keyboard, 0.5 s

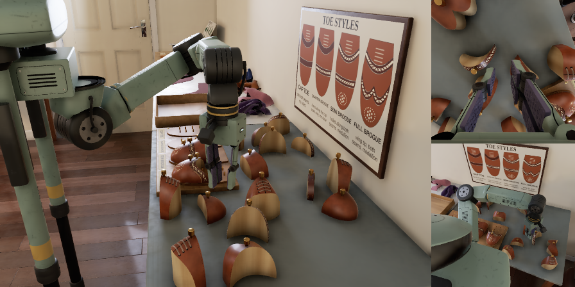R 11 378 701, 0 100 1, -89 0 46, 26. Base. Camera 1312, -1 39 92, 100 1 0

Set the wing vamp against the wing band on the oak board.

> d34 f3 s114 q37
